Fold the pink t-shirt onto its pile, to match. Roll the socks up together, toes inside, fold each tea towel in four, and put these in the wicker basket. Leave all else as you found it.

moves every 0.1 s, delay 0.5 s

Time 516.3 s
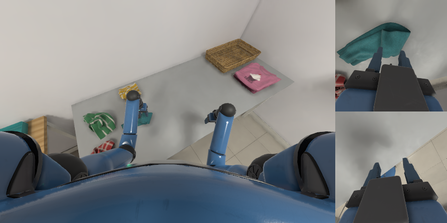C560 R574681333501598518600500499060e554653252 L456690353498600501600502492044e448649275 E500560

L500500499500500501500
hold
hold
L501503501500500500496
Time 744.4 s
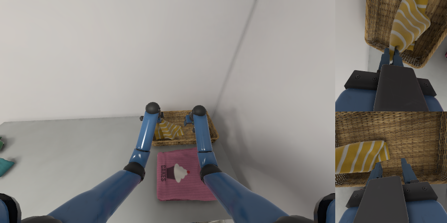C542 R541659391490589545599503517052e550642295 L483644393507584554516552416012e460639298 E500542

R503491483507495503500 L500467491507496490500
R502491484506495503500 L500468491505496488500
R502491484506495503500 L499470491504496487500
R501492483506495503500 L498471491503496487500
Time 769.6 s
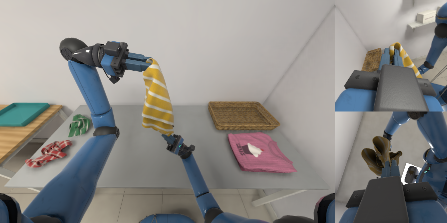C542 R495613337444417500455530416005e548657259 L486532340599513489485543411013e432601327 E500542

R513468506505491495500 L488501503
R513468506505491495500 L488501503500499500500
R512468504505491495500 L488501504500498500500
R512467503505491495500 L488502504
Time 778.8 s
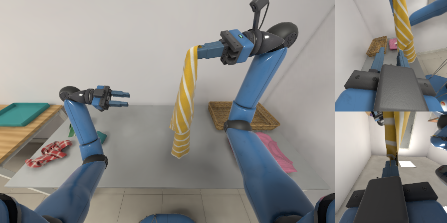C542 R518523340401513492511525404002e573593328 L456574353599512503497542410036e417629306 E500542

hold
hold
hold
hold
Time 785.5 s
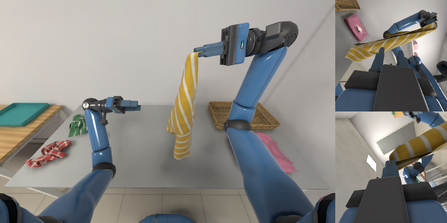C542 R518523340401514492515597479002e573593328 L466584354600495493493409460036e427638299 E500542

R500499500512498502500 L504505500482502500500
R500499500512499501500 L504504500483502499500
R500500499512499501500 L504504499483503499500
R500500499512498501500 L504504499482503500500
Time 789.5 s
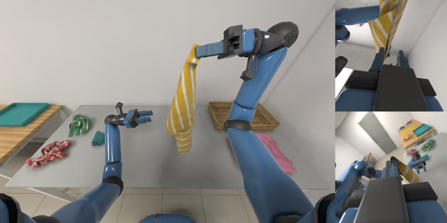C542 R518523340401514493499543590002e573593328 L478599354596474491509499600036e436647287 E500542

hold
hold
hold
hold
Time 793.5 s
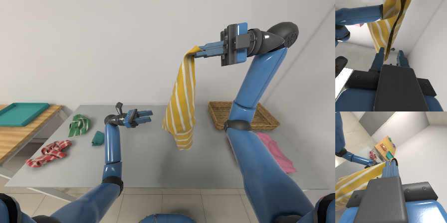C542 R518523340401514492485407534002e573593328 L478599354596474491509499600036e436647287 E500542

R500500499513498501500
R500500500510499501500
R500500500507499501500
hold
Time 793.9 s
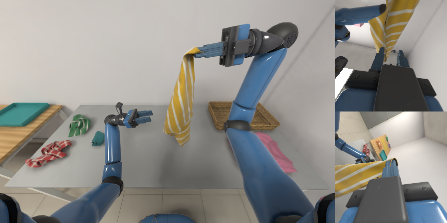C542 R518523340401514493486402510002e572593328 L478599354596474491509499600036e436647287 E500542

hold
R500499499
hold
hold
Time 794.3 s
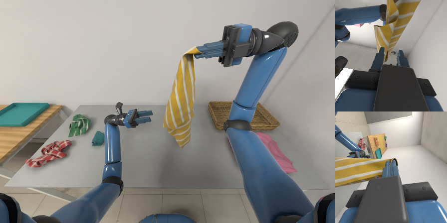C542 R518523340401514493487401493002e573593328 L478599354596474491509499600036e436647287 E500542

hold
hold
hold
hold
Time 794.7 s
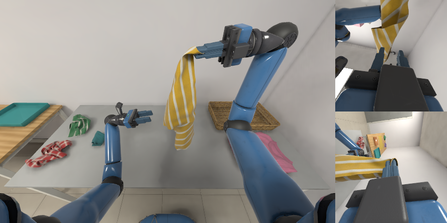C542 R518523340401514492487401491002e573593328 L478599354596474491509499600036e436647287 E500542

hold
hold
hold
hold
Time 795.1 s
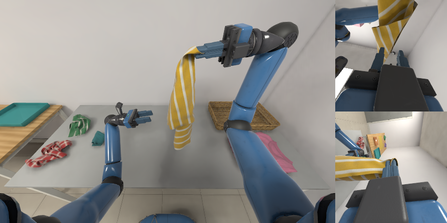C542 R518523340401514492487401491002e573593328 L478599354596474491509499600036e436647287 E500542

hold
hold
hold
hold
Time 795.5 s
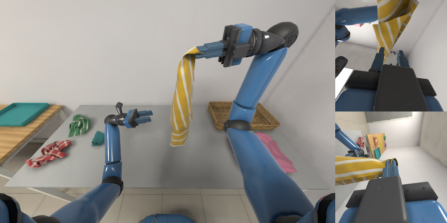C542 R518523340401514492487401491002e573593328 L478599354596474491509499600036e436647287 E500542

hold
hold
hold
hold
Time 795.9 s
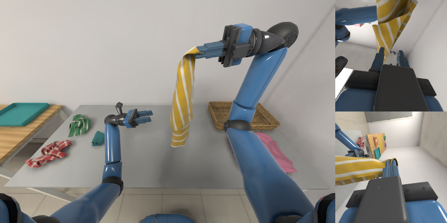C542 R518523340401514492487401491002e573593328 L478599354596474491509499600036e436647287 E500542

hold
hold
hold
hold
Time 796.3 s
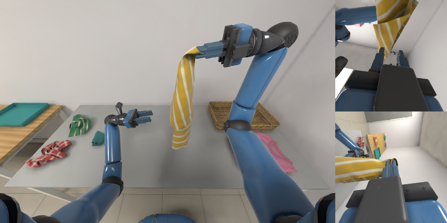C542 R518523340401514492487401491002e573593328 L478599354596474491509499600036e436647287 E500542

hold
hold
hold
hold
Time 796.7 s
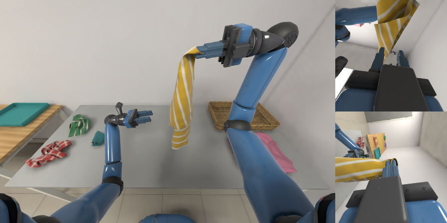C542 R518523340401514492487401491002e573593328 L478599354596474491509499600036e436647287 E500542

hold
hold
hold
hold
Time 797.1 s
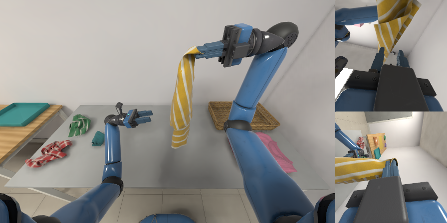C542 R518523340401514492487401491002e573593328 L478599354596474491509499600036e436647287 E500542

hold
hold
hold
hold
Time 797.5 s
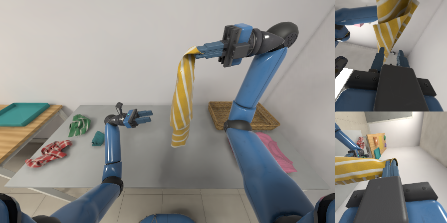C542 R518523340401514492487401491002e573593328 L478599354596474491509499600036e436647287 E500542

hold
hold
hold
hold
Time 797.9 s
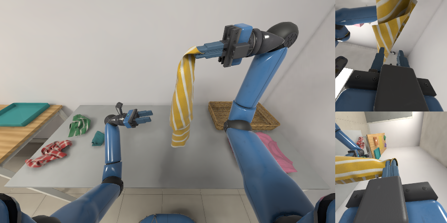C542 R518523340401514492487401491002e573593328 L478599354596474491509499600036e436647287 E500542

hold
hold
hold
hold
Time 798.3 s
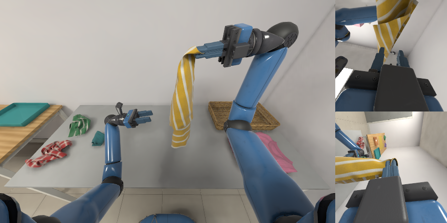C542 R518523340401514492487401491002e573593328 L478599354596474491509499600036e436647287 E500542

hold
hold
hold
R498500504499502500500 L499501499502499501500
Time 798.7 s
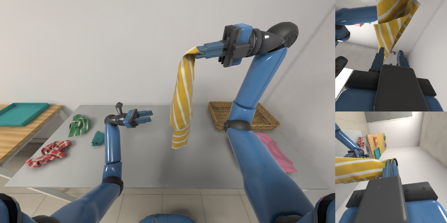C542 R518523340401514492487401491002e573593328 L478599354596474491509499600036e436647287 E500542

R495500508496503500500 L498503498505498502500
R492500513494505500500 L495505497508496503500
R490500518492508500500 L493506496510495505500
R488500522489509501500 L492507495513494506500
R487500525488510501500 L492508494515493506500
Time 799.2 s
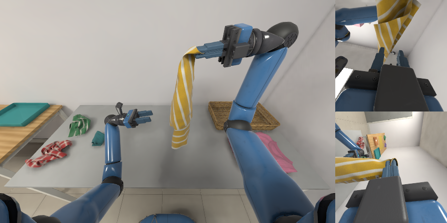C542 R518523341401513494487401493002e572593328 L478600353597475492508497600036e436647287 E500542

R487501527487511501500 L492509495515493506500
R487501527487512500500 L492509495516493506500
R488502526487512500500 L493509495517493507500
R488502525486512501500 L493510496516492507500
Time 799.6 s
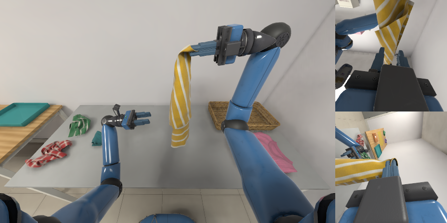C542 R513523349401512503488401509002e569594329 L475603352599484496501480598036e434648285 E500542

R489502524486512501500 L494509497516492507500
R490502523487512501500 L494509497516493507500
R491503522488511501500 L495509497516494508500
R492503521489511502500 L496509497515494508500
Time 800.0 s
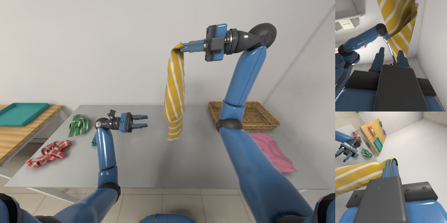C542 R508524360402514516491404527002e563593330 L472606350600492503494459591036e433650281 E500542

R492503520489511502500 L497510498514495509500
R492504520489511503500 L497510498515495510500
R492504520490511503500 L497509497515495511500
R493505521490511503500 L497510497515495511500
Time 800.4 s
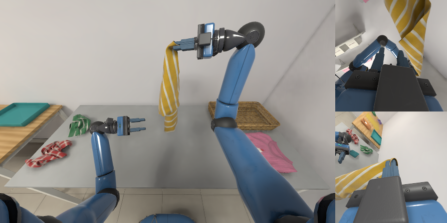C542 R504525371406517529499412547002e558592331 L469611349599501513490437577036e433652276 E500542

R493505520490511503500 L497510498515495510500
R494505519490511503500 L497509499515495510500
R494505517490511503500 L497508499515495510500
R495505516490511503500 L497509499515495510500
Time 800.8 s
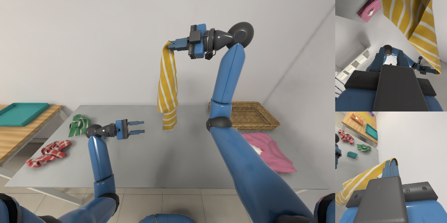C542 R500527381412519543513422561002e553592331 L468616347596513524496419558036e434654272 E500542

R495505515490511503500 L498509500515495510500
R496505514490511503500 L498508500514495511500
R496505514491511503500 L499509500514496512500
R497505514492511504500 L499509501513497513500
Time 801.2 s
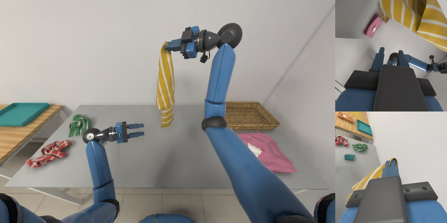C542 R497530388418522552525432569002e547592331 L467619347592519534504409540036e436655267 E500542

R497505514493512504500 L500509502513498514500
R497506513494512504500 L501510501512498514500
R497505512494511504500 L501510501512498514500
R497505512494510504500 L500509501511498514500
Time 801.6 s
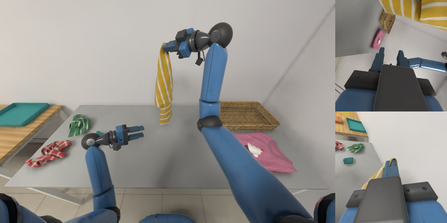C542 R495532395426527561540444573002e542591331 L466624347585525545518404520036e438657261 E500542

R498505512494511504500 L501508501511498514500
R498505511494511504500 L502508501512498515500
R499505509494512504500 L501508501512498515500
R499505508494512504500 L501508501512498515500
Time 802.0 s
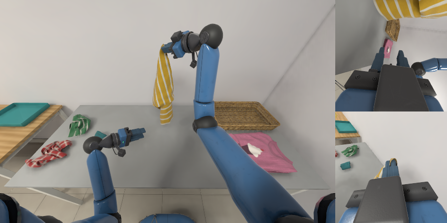C542 R494535401435530570555455570002e537591330 L466628348578533554538408502036e440658257 E500542

R499504507494511504500 L502507501512498515500
R499503506494511504500 L502505501512498514500
R499503505495510504500 L501504501511499514500
R500503503496509504500 L501504500510501515500
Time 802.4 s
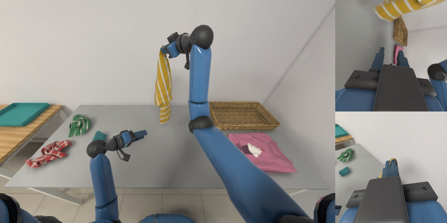C542 R493537406446533577569465563002e532591329 L466632349568539562558419488036e442658252 E500542

R500502503498509504500 L502503500510502516500
R500501503499509503500 L503503501509502516500
R500502502499509503500 L502504501508502517500
R500501501499508503500 L502503501508502516500
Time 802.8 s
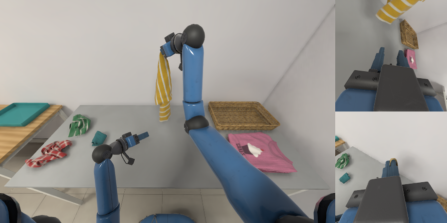C542 R493539410458537583582476553002e528590328 L467635349556541572576440475036e444659245 E500542

R500501501 L501501500505502510500
R500500500500502501500
L500500500
R500499500500500500500
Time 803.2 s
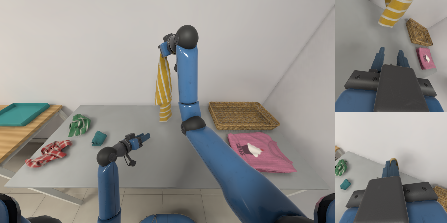C542 R493540411466537586588481543002e524590327 L468636350549544575586462467036e445659242 E500542

hold
hold
hold
hold
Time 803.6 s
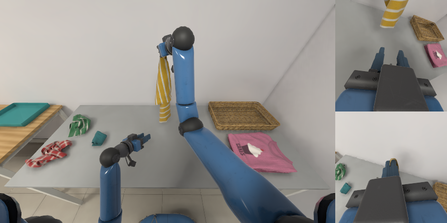C542 R493540411469537588590483539002e523590326 L468636350546545577589471464036e445659242 E500542

R500500500499503502500 L501501500504501507500
R500501501499507503500 L503502501508502514500
R500501502499508503500 L503502501509502516500
R501501501499508503500 L502502501509502516500
